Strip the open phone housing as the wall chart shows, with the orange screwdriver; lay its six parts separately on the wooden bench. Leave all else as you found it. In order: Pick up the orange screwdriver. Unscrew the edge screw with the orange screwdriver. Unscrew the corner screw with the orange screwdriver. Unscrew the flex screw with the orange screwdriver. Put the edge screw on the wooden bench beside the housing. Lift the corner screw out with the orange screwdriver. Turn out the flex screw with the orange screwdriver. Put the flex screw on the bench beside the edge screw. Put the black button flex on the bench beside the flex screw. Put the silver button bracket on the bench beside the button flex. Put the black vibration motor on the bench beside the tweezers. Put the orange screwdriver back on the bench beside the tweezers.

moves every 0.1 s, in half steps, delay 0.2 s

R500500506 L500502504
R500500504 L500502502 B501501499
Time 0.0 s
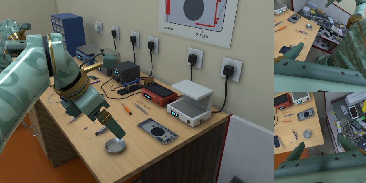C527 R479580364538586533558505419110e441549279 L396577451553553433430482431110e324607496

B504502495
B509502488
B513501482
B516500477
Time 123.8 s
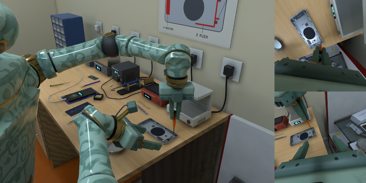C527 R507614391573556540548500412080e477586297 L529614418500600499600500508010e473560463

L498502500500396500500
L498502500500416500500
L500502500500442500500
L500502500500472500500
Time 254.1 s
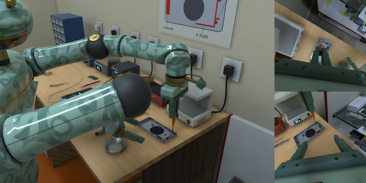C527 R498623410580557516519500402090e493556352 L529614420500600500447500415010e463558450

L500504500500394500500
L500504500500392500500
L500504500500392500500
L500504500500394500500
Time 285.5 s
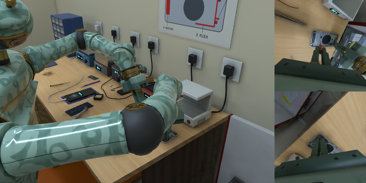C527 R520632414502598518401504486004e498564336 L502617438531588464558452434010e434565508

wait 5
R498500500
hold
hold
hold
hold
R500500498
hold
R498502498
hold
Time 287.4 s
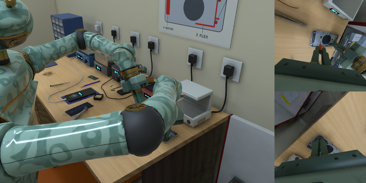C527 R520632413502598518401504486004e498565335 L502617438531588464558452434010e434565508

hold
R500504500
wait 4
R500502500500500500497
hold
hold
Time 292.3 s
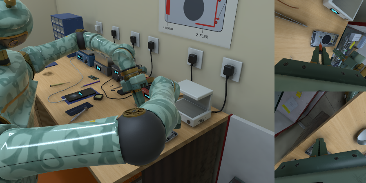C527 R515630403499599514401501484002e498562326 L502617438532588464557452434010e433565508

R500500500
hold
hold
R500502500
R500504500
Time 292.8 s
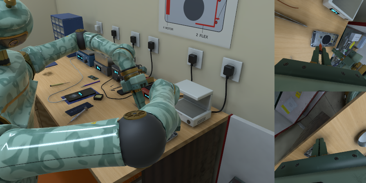C527 R515632402499599514401501485002e498563326 L502617438532588464557452434010e433565508

R500506500
R500506500
R500506500
R500506502
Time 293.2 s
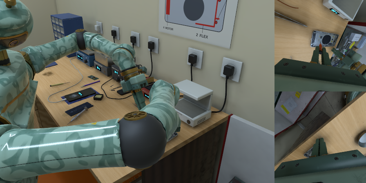C527 R515633402499599514401501485002e498563326 L502617438532588464557452434010e433565508

R500500500 L500500500500500500500
hold
hold
hold
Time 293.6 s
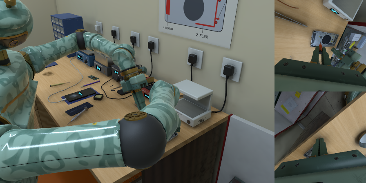C527 R515633402499599514401501484002e498563326 L502617438532588464557452434010e433565508

hold
hold
R500500500500500500510
R500500500500500500508
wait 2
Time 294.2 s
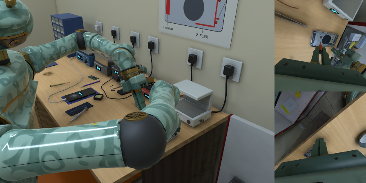C527 R515633402499599514401501485011e498563326 L502617438532588464557452434010e433565508

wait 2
R500494500
R500486502500496500500
R504482508498482500500
R509482515496466502500
R511488519496454502500
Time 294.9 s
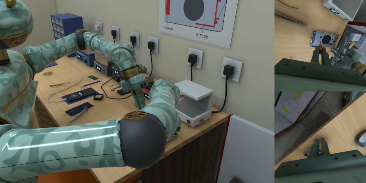C527 R515632402498599514401501484010e498563326 L502617438532588464557452434010e433565508

R513494523496448502503
R513498523496446500500
R513500523496444500494
R515500523496444500500
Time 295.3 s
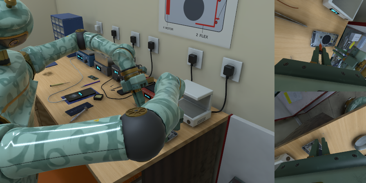C527 R518629406493599510411499455013e498565333 L502617438532588464557452434010e433565508

R515500523494444500500
R515498523496446500500
R515500523496446500500
R515500521496446500500
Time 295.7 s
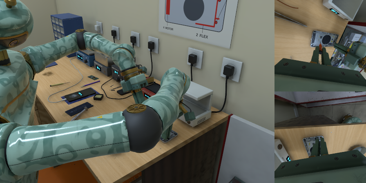C527 R521629411490599503436496423004e498569343 L502617438532588464557452434010e433565508

R515502521496446500500
R515506521496450500500
R513510517496458498500
R507508510498474498500
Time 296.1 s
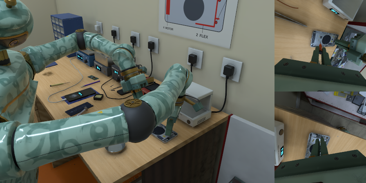C527 R524629416489599496471493405004e495572354 L502617438532588464557452434010e433565508

hold
hold
hold
hold
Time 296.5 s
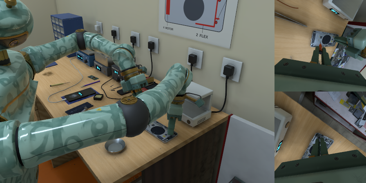C527 R526631418491599492491491401004e493575361 L502617438532588464557452434010e433565508

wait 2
R500502500
R502504500
R502506500
R500506500
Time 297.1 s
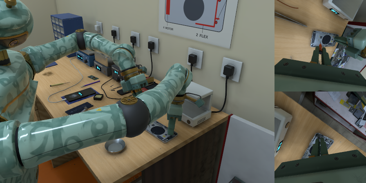C527 R526631418491599492490491401004e493575361 L502617438532588464557452434010e433565508

hold
R498504500
R500506500
R500506500
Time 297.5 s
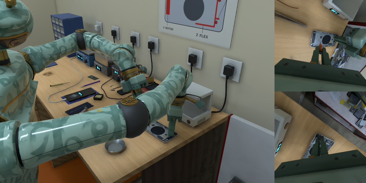C527 R526632418491599492491491401004e493575361 L502617438532588464557452434010e433565508

R500500500
hold
R500498500
hold
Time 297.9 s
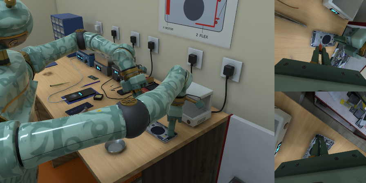C527 R526632418491599492490491401004e492576361 L502617438532588464557452434010e433565508

hold
hold
hold
R500502500
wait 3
R498500498
R498498498
R498500498
R500502498
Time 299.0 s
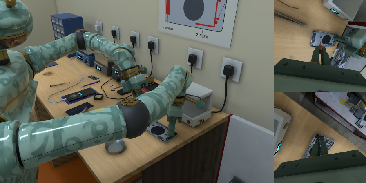C527 R526633418491599492491491401004e493576361 L502617438532588464557452434010e433565508

hold
R500502500
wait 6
R502500500
hold
R500502500
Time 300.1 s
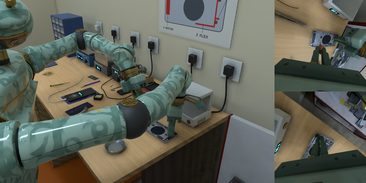C527 R526633418491599492490491401004e493576360 L502617438532588464557452434010e433565508

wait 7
R500500500
R500496500
hold
hold
R500502498
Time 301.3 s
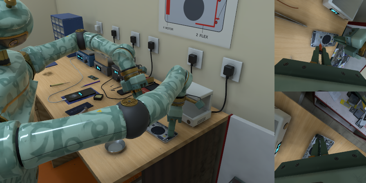C527 R526632418491599492490491401004e493576361 L502617438532588464557452434010e433565508

R500506498
hold
hold
hold
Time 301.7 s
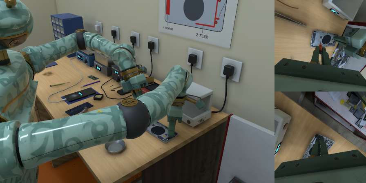C527 R526633418491599492490491401004e493576360 L502617438532588464557452434010e433565508

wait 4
R500502500500500500497
hold
hold
hold
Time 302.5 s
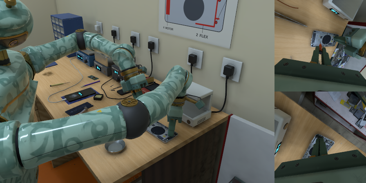C527 R526633418491599492491491401001e493576361 L502617438532588464557452434010e433565508

hold
R500502500500500500509
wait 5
R498500500
hold
R500498500
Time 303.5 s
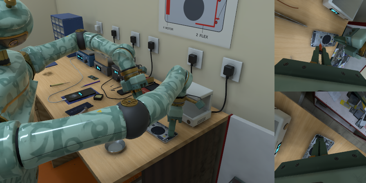C527 R526633418491599492491491401002e493576361 L502617438532588464557452434010e433565508

hold
R500496500
hold
R500496500
hold
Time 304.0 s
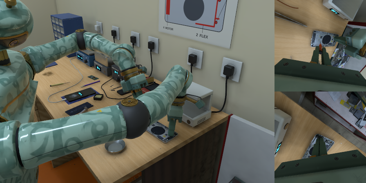C527 R526632418491599492491491401001e493576361 L502617438532588464557452434010e433565508

hold
hold
R500498500
R500496500500500500507 L500502500
hold
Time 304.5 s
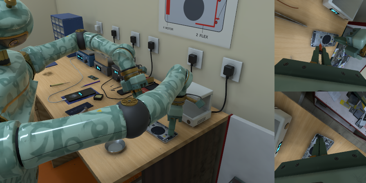C527 R526632418491599492491491401001e493575361 L502617438532588464557452434010e433565508

L500504500
hold
hold
hold
hold
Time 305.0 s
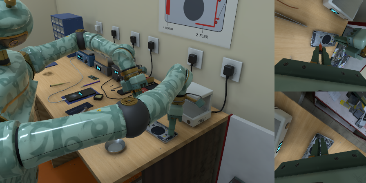C527 R526631418491599492491491401005e493575361 L502617438532587463557451434010e433566508

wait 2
R500502500
R500504500
R500506500
hold
R498504500
R498504500
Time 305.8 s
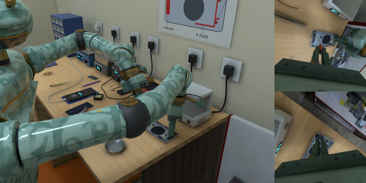C527 R526632418491599492491491401005e493576361 L502617438532587463557451434010e433566508

R500504500
hold
hold
hold
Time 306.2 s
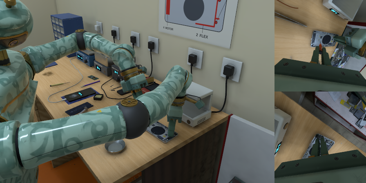C527 R526633418491599492491491401005e493576361 L502617438532587464557451434010e433566508

hold
hold
R500502500500500500497
hold
hold
R500502500
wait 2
R500502500500500500508
hold
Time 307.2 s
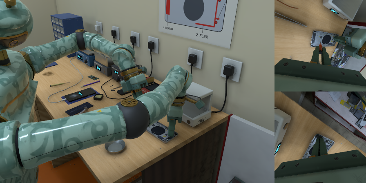C527 R526633418491599492491491401002e493576361 L502617438532587464557451434010e433566508

hold
hold
hold
R500502500500500500505
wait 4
R500500500
hold
R500498500
R500496500
hold
R500496500500500500505
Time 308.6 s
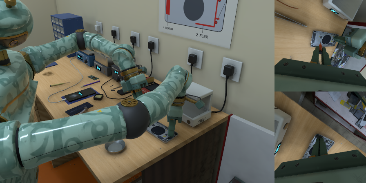C527 R526633418492599492491491401002e493576361 L502617438532587463557451434010e433566508

R500498500500500500490
hold
hold
L500500500500500500500
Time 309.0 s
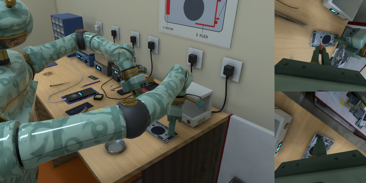C527 R526632418492599492491491401000e493575361 L502617438532587463557451434010e433566508

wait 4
R500498500 L500498500
R500496500500500500510 L500496500
R498496500500500500507
hold
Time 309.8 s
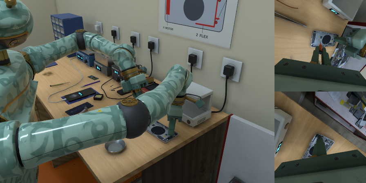C527 R526632418492599492491491401000e493575361 L502617438532587463557451434010e433566508

R500500500
hold
hold
hold
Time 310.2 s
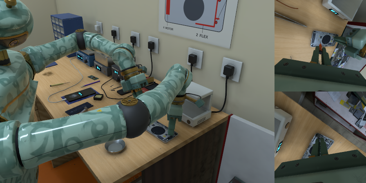C527 R526631418492599492491491401004e493575361 L502617438532587463557451434010e433565508

hold
R500500500504500500500
R500502500508500500500
R500504498
R498504500
R498504500
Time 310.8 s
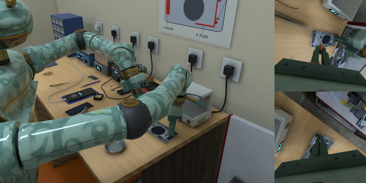C527 R526632418492600495490494401004e493575359 L502617438532587463557451434010e433565508

R500504500
R500504500
hold
hold
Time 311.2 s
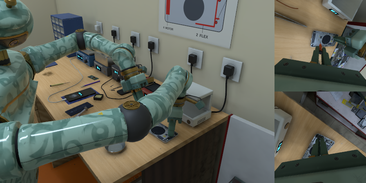C527 R526632418492600496491495401004e494576358 L502617438532587463557451434010e433565508

R500502500
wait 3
R500500498
R500498498
hold
R502498500
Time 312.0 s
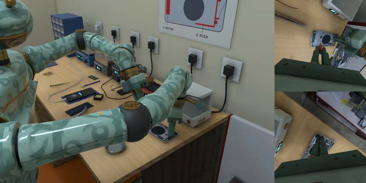C527 R526633418492600496491495401004e494576358 L502617438532587463557451434010e433565508

R502500500
R500504500
hold
R498504500
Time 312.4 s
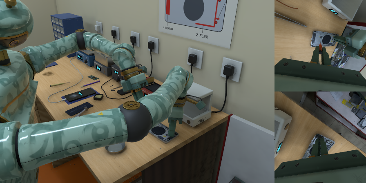C527 R527632418492600496491495401004e494576358 L502617438532587463557451434010e433565508

hold
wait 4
R498504500500500500497
hold
hold
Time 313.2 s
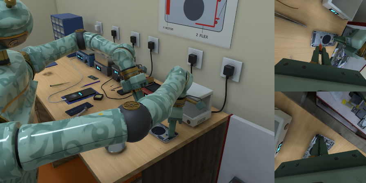C527 R527633418492600496490495401004e494576358 L502617438532587463557451434010e433565508

hold
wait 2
R500502500500500502509
hold
R500500500
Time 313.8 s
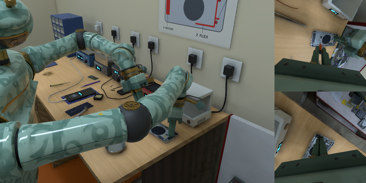C527 R527633418492600496490495401002e494576358 L502617438532587463557451434010e433565508

hold
R498498500
R498496500
hold
R500496498
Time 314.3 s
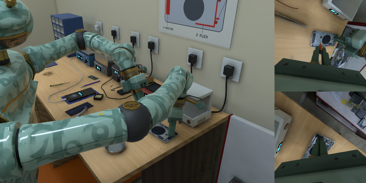C527 R526632418491600496490495401002e494576358 L502617438532587463557451434010e433565508

hold
R500498500
hold
hold
